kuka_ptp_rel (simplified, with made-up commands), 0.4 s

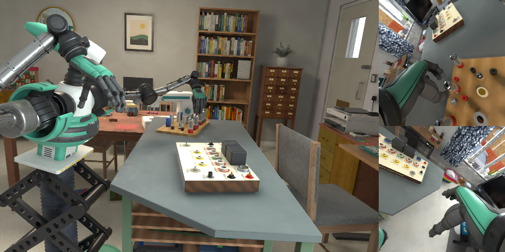R joints 132 91 -65 127 -78 105 -142, 340 -327 290, 1 0 -100, 100 0 1, 96, tips 15 -12 123, 21 106 124, 4 106 125, -13 107 122, -28 104 102. L joints 87 58 -22 34 77 -113 -84, 499 577 121, 0 -1 -100, -50 87 -1, 38, tips 15 -20 125, 24 -73 125, 6 -73 125, -10 -40 66, -21 -39 60. Torso joints 195. Base. Camera 684 -1038 433, -13 96 -24, 99 15 5

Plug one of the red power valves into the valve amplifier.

R: PTP_REL {A1 0.02, A2 0.07, A3 0.01, A4 0.01, A5 0.03, A6 0.00, A7 -0.05}
L: PTP_REL {A1 -4.60, A2 0.66, A3 1.51, A4 1.53, A5 1.60, A6 1.76, A7 -0.64}
L: GRIP(24.9)
L: SET_thumb({thumb_x -0.4, thumb_y -9.3, thumb_z 0.2})
L: SET_index({index_x 0.0, index_y 8.1, index_z 0.0})
L: SET_middle({middle_x 0.0, middle_y 8.2, middle_z 0.0})
